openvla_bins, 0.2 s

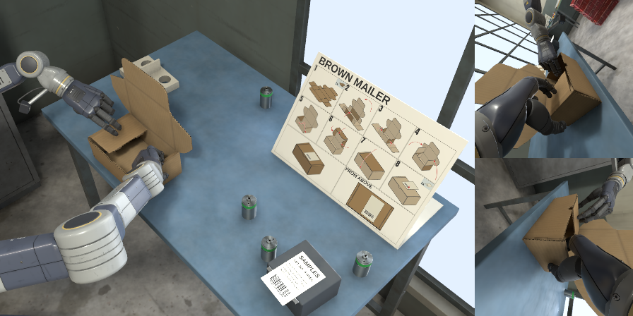R -187 41 1333, 47 18 87, -69 -54 48, 3, tips 16 43 122, 22 62 123, 7 62 123, -10 44 56, -22 42 51. L -344 -88 1389, 49 48 73, -67 -33 66, 64, tips 15 -8 124, 24 -87 125, 7 -85 126, -10 -41 66, -22 -39 60. Base. Camera 1864, 0 -67 -75

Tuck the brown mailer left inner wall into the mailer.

128 128 128 128 128 128 0 128 128 128 128 128 128 128 128 128 128 128 128 128 128 128 130 129 128 130 127 129 145 128 124 128 127 131 128 128 132 128 128 128 128 128 128 128 128 128 128
